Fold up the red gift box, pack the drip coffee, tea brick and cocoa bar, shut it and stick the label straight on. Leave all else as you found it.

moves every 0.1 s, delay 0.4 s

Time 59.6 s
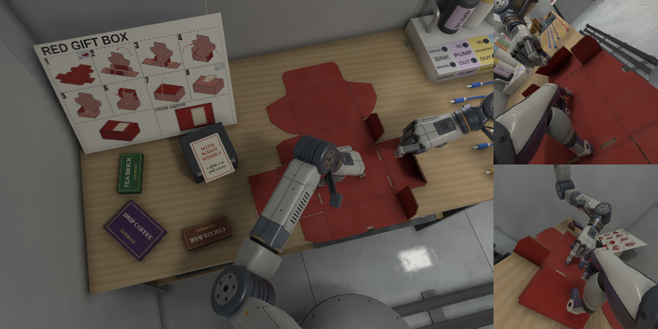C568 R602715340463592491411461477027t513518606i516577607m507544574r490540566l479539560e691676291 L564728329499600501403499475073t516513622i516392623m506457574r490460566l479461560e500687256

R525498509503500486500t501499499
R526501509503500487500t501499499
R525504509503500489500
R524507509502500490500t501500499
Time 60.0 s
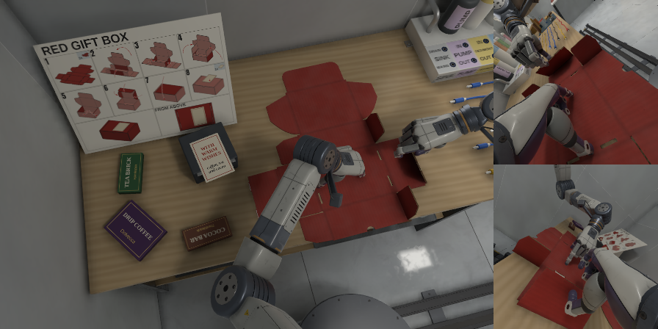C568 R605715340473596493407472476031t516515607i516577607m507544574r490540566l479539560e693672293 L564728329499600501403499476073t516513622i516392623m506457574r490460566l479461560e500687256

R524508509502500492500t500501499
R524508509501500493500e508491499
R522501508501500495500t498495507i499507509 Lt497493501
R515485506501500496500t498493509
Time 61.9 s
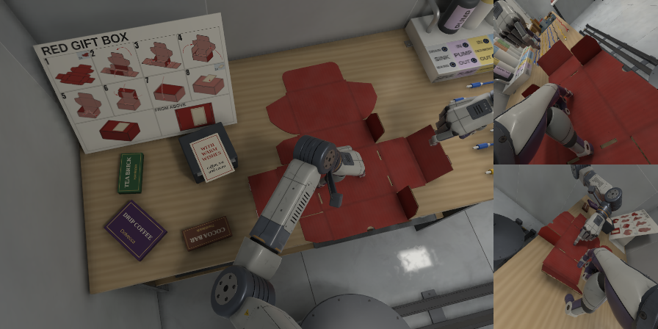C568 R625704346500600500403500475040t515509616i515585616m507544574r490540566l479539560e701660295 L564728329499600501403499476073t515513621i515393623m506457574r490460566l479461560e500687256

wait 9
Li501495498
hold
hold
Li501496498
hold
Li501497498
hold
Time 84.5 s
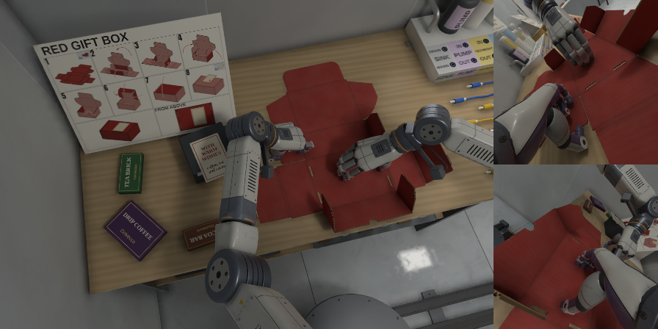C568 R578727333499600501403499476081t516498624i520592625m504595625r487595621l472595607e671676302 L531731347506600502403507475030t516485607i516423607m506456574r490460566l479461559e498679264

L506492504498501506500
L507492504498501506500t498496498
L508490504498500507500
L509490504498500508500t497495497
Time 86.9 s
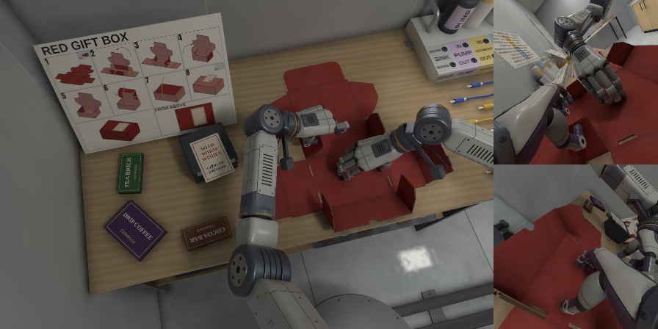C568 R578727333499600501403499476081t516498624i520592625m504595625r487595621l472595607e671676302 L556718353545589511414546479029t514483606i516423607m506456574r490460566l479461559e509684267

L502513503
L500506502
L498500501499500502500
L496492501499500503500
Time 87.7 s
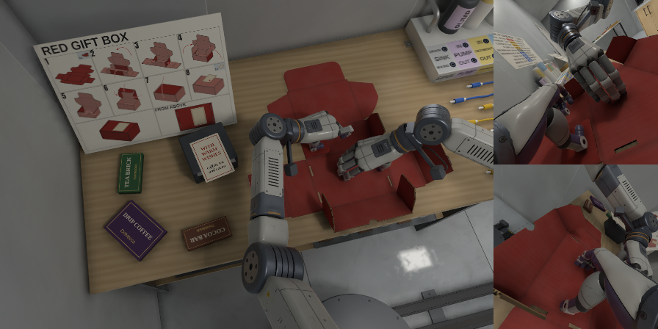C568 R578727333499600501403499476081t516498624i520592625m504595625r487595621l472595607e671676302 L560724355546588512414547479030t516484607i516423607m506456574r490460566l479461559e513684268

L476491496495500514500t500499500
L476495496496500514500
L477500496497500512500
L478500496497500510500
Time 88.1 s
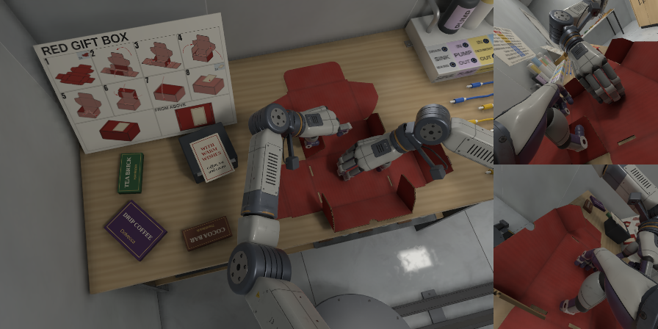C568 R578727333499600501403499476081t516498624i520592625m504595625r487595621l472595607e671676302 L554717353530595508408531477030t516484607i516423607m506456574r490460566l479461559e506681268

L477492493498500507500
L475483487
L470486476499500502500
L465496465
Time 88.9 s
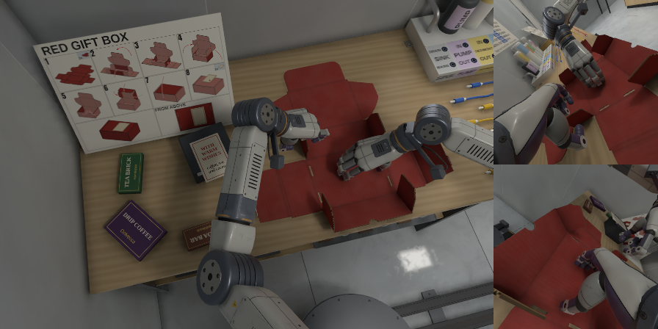C568 R578727333499600501403499476081t516498624i520592625m504595625r487595621l472595607e671676302 L536711344510599503404511476029t516483607i516423607m506456574r490460566l479461559e494676263

L466516463
L472527471498500501500
L483536483
L493538494e501506491
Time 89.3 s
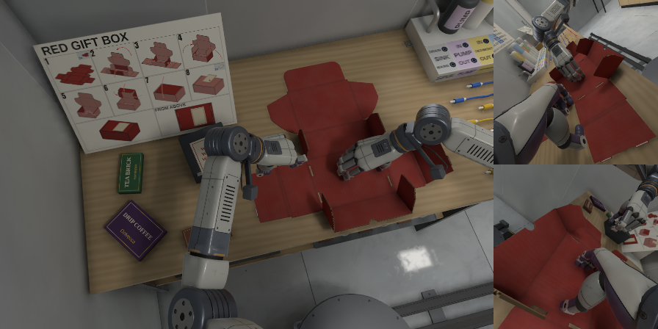C568 R578727333499600501403499476081t516498624i520592625m504595625r487595621l472595607e671676302 L521712328508600503403509477029t516483607i516423607m506456574r490460566l479461559e482678248

L499533501
L501526502
L502518503
L503512503
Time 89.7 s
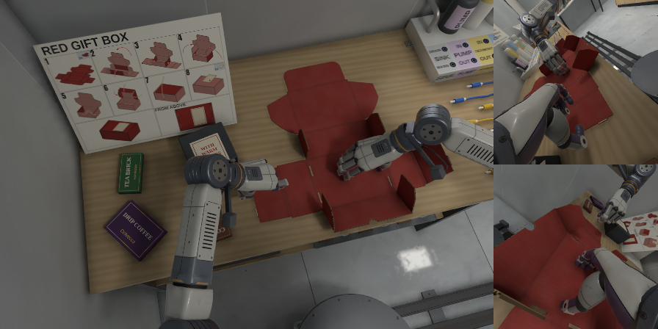C568 R578727333499600501403499476081t516498624i520592625m504595625r487595621l472595607e671676302 L512722317507600502403507476029t516483607i516423607m506456574r490460566l479461559e476679235

L506507504
L507504504
L506503503
hold
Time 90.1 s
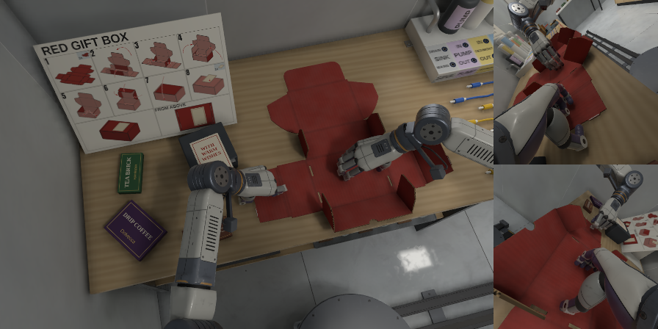C568 R578727333499600501403499476081t516498624i520592625m504595625r487595621l472595607e671676302 L512731317507600502403507476029t516483607i516423607m506456574r490460566l479461559e478681235

hold
Lt499499499
Lt499498499
hold
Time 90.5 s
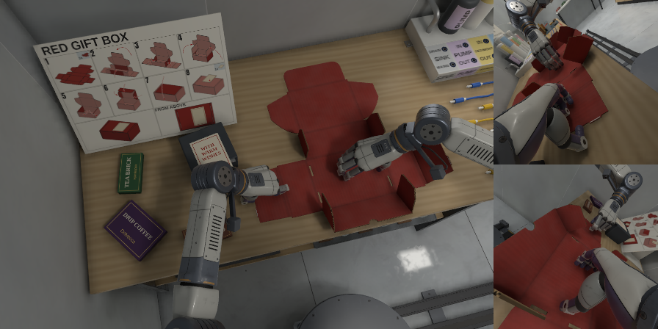C568 R578727333499600501403499476081t516497624i520592625m504595625r487595621l472595607e671676302 L514731318507600502403507476030t516485607i516423607m506456574r490460566l479461559e479682235

L503503502
hold
Lt499497499
L503502503500500500500
L504500504499501502500
L504497504499501503500
L505494504499501504500
L505491504499500505500t499496498
L506490504498500506500t498496498
L508489504498500507500
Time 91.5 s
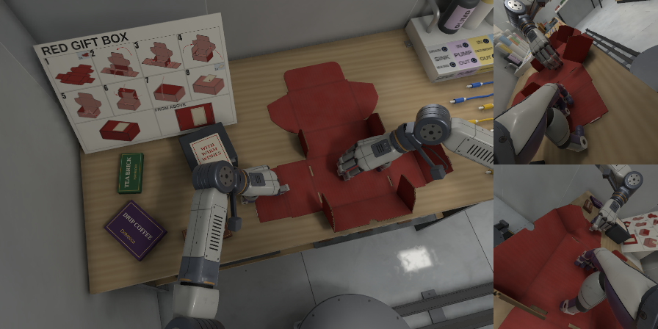C568 R578727333499600501403499476081t516497624i520592625m504595625r487595621l472595607e671676302 L514731318504600501403504477030t517485608i516423607m506456574r490460566l479461559e479681236

L509489505498500508500t498495497
L510489505498501508500
L512489505497501508500t498495497
L514490506497501508500
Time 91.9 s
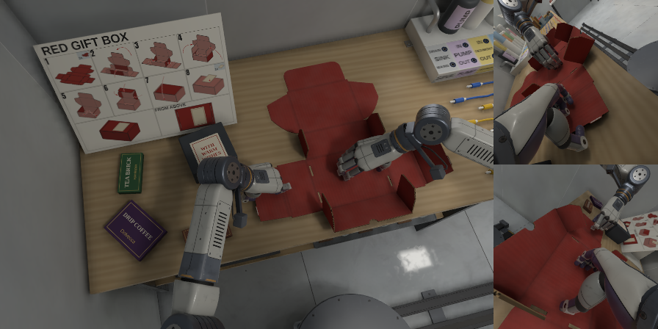C568 R578727333499600501403499476081t516497624i520592625m504595625r487595621l472595607e671676302 L514727318496600500403496476030t517485608i516423607m506456574r490460566l479461559e478680237

L516491506497500508500t497495496
L518490506
L521488507500501497500
L524489508502501489500
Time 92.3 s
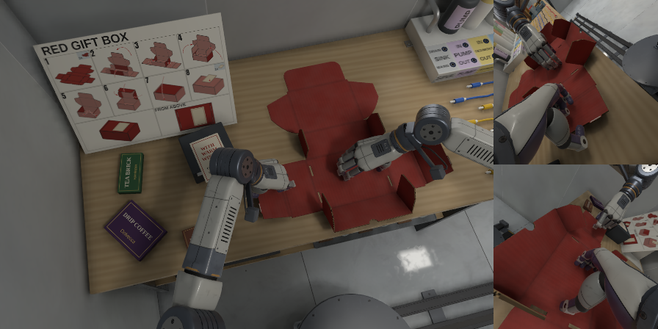C568 R578727333499600501403499476081t516497624i520591625m504595625r487595621l472595607e671676302 L515723318487599497404486477030t517484608i516423607m506456574r490460566l479461559e477678240

L526492509504501483500t497495497
L526496509504501480500
L525501509504501478500t496498498
L523505509504500478500t497501499
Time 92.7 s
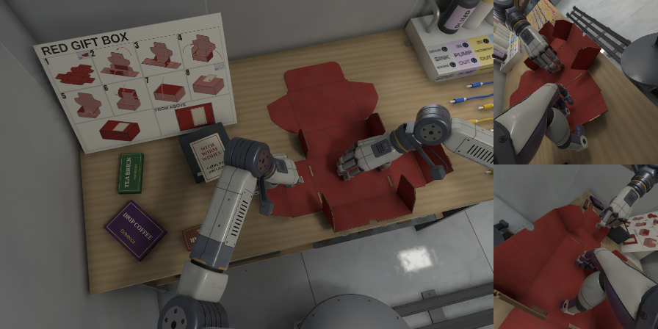C568 R578727333498600501403499476081t516497624i520591625m503595625r487595621l472595607e671676302 L521716320485599497404485477028t517483606i516423607m506456574r490460566l479461559e479677244

L522507509504500478500t497504500
L520508508504500478500t499506501
L519508507505500477500t500506501
L514506505504500482500t501505501
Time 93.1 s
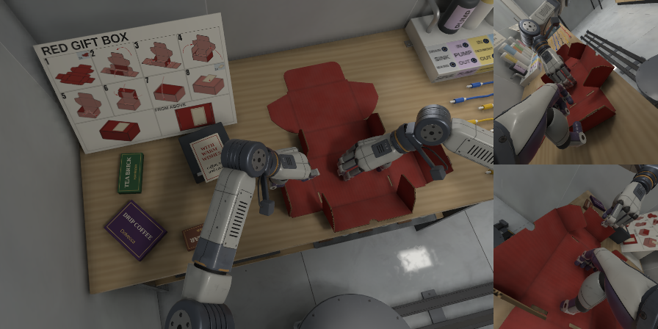C568 R578727333499600501403499476081t516498624i520592625m503595625r487595621l472595607e671676302 L532713322511599503403511477022t515477604i516423607m506456574r490460566l479461559e481681242

L508505504503500490500t501505500
L499502502500500500500t501504500
L493499500497500510500t501503500
L485497498495500516500t502502499
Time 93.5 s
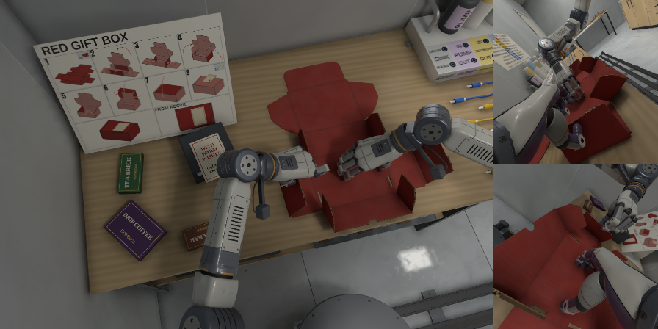C568 R578727333499600501403499476081t516498624i520592625m504595625r487595621l472595607e671676302 L539715324536593509410537479028t513482606i516423607m506456574r490460566l479461559e487688239

L479496497495500517500t502501499
L475498496496500514500
L474501496497500512500
L475504496497500510500
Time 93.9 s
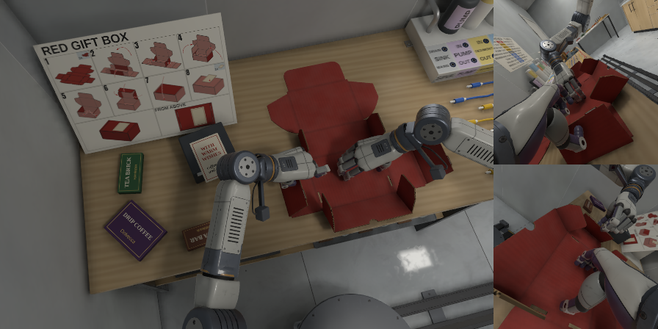C568 R578727333499600501403499476081t516498624i520592625m504595625r487595621l472595607e671676302 L537714324529595507407530478031t515485607i516423607m506456574r490460566l479461559e485686240

L475507496497500509500t500500499
L475508496498500508500
L474507496498500507500t500499500
L479497497498500505500t499507509i499494509
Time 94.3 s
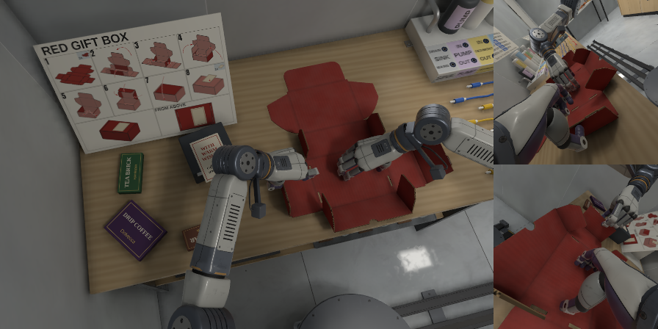C568 R578727333499600501403499476081t516498624i520592625m504595625r487595621l472595607e671676302 L528714321513599503404513477030t516485607i516423607m506456574r490460566l479461559e480681240

L486481499499500504500
L494470500499500503500t499506507i499494507
L497469501
L498478502499500502500
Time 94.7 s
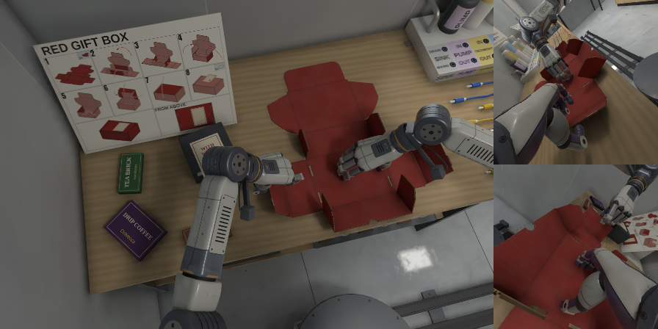C568 R578727333499600501403499476081t516498624i520592625m504595625r487595621l472595607e671676302 L518715319504600501403504477031t516485609i516422609m506456574r490460566l479461559e477678238

L499490502
hold
hold
hold
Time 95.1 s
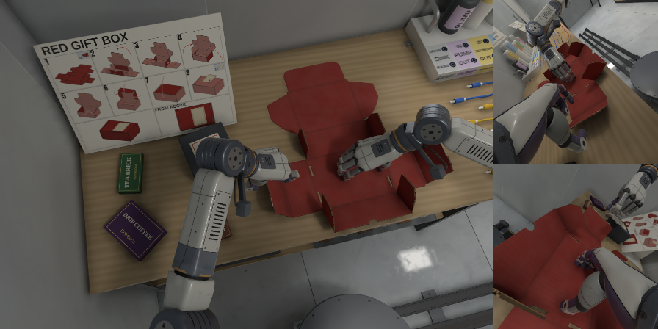C568 R578727333499600501403499476081t516498624i520592625m504595625r487595621l472595607e671676302 L516705319500600501403500477040t515491616i515416616m506456574r490460566l479461559e474674240

Li500499501m500500501
Lt500505504i501494505m499499512r500501505l500500501
Lt502512507i503486508m498489532r499499525l501502514
Lt499517507i504483507m498461547r496473550l499490538
Lt499516504i505487503m498441538r496442550l494458547
Lt500510501i504494500m499448519r498441531l492436530
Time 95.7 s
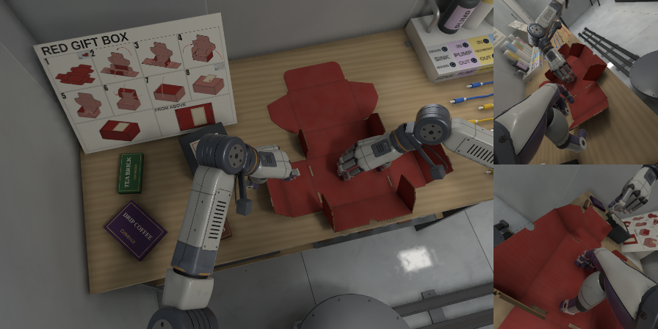C568 R578727333499600501403499476081t516498624i520592625m504595625r487595621l472595607e671676302 L516704318500600500403500477041t515492616i515414618m506457577r490460567l479461559e474674240

Li502498500m500475503r500457507l494447508
Lt500501500i501498500m500490500r501483498l499473495
Lt499501500r501491498l500491496
Ll500495497
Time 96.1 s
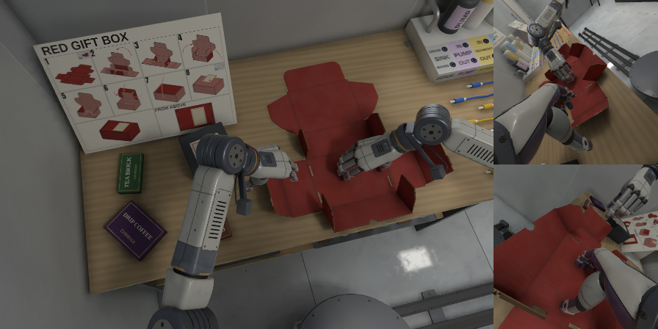C568 R578727333499600501403499476081t516498624i520592625m504595625r487595621l472595607e671676302 L516704318500600500403500477096t515511623i520396625m504404626r486413624l474426609e474674240

L500501503t500497501i500503501m500503500r500503500l500503501
L507501512496500499500t500485502i500512501m500511500r500512500l500510505
L517501524493500498500t500484501l500511505
L527501536489500497500i500510499m500511499r500511500l500512503
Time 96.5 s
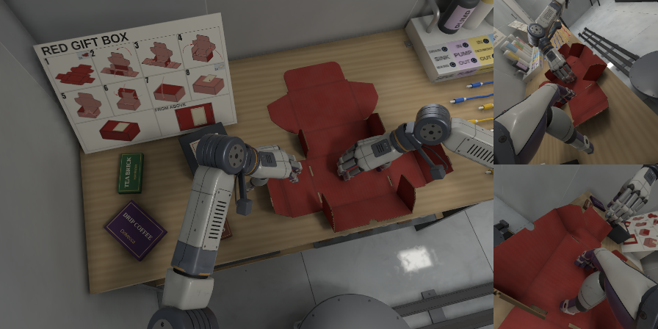C568 R578727333499600501403499476081t516498624i520592625m504595625r487595621l472595607e671676302 L516704318500600500403500477096t515512623i521396625m504394626r488394622l472398604e474674240

L532501542487500497500t500492499i500508499m500511500r500512500l500511501
L534500544486500497500t500488500i500510500m500512500r500512500l500512500
L534500544487500497500t500486500i500513500m500512500r500511500l500510500
L531501541488500497500t500488500i500512500m500512500r500512500l500505500
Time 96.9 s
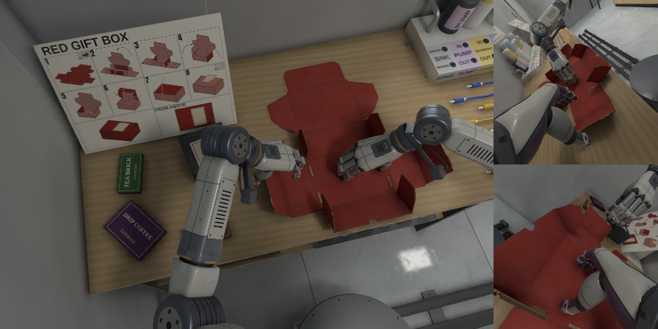C568 R578727333499600501403499476081t516498624i520592625m504595625r487595621l472595607e671676302 L522704325502600493403500477075t515497625i521408626m504405625r488406622l472410609e480674250

L527501536490500498500t500499500i500504500m500505500r500505500l500498500
L522501529492500498500t501491498i500505499m500503499r500506500l500500499
L517501524494500499500t500498500i500504500m500505500r500504500l500502500
L510502515496500499500t500497500m500505500
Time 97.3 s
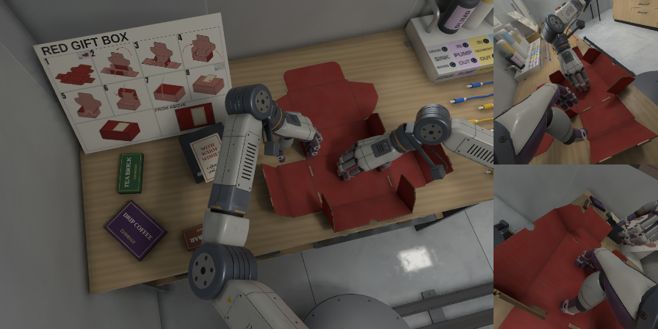C568 R578727333499600501403499476081t516498624i520592625m504595625r487595621l472595607e671676302 L535703339506597476403500477047t515483624i521422625m504420625r488420622l472424609e495669270

Lt499500501
Lt500489498i500505499m500502499
Lt500499500i501500500m500501500
Li500499500
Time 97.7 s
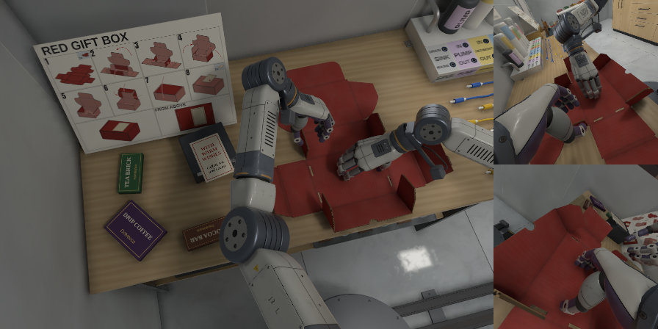C568 R578727333499600501403499476081t516498624i520592625m504595625r487595621l472595607e671676302 L542703347508594467403500477038t515479624i521427625m504426625r488427622l472425609e507662282

Lm500500501
L500503503t500499500i500503500m500503500r500504500l500503500
L500512503t500496500i500504500m500505500l500505500
L500524503i500504500m500505500r500505500
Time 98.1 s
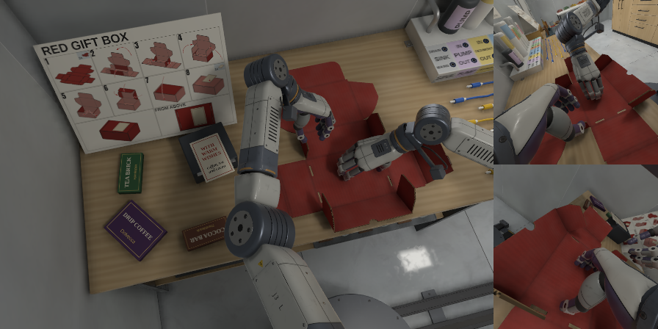C568 R578727333499600501403499476081t516498624i520592625m504595625r487595621l472595607e671676302 L542703348508594467403500477033t515476624i521428625m504428625r488428622l472425609e507662282

L500527502t500496500i500504500m500505500r500505500l500505500
L499521502t500497500i500504500m500505500r500505500l500505500
L499515502t500497500i500504500m500505500r500505500l500505500
L499513502t500497500i500504500m500505500r500506500l500506500
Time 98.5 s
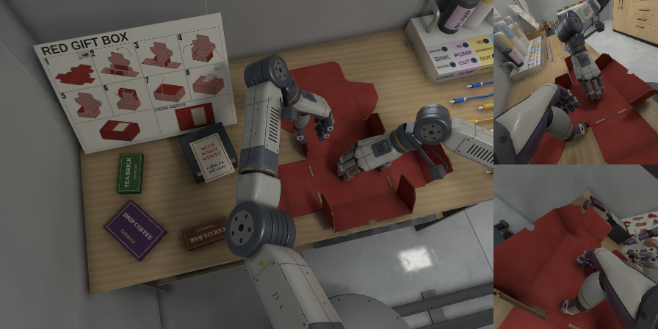C568 R578727333499600501403499476081t516498624i520592625m504595625r487595621l472595607e671676302 L542706348508594467403500477028t515474624i521431625m504432625r488431622l472429609e508663282

L500513502t500496500i500504500m500505500r500505500l500506500
L500512502i500504500m500505500r500506500l500506500
L500509502t500496500i500505500m500505500r500506500l501506500
L499505502t499496500i500505500m500505500r500506500l501506500
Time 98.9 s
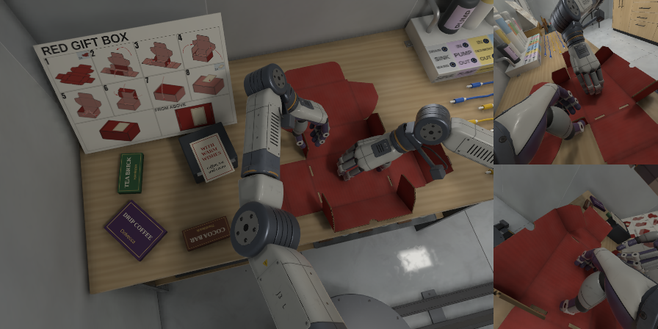C568 R578727333499600501403499476081t516498624i520592625m504595625r487595621l472595607e671676302 L542713348508594467403500477019t515471624i521436625m504438625r488438622l472435609e510664282

Lt499496500i500505500m500505500r500506500l500506500
Lt500496500i500505500m500505500l500504500
Lt500496500i500505500m500504500
Lt500495500i500505500
